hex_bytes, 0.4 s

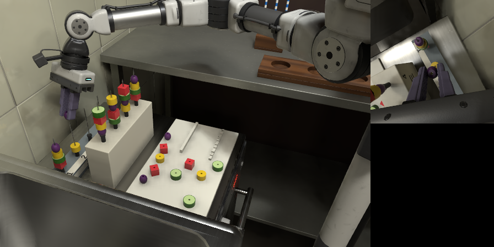R -297 485 699, -22 93 -31, -82 0 58, 19. Base. Camera 664, 1 59 81, 100 -1 0

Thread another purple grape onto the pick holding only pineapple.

7AA7F58CB800800800DAA800800800
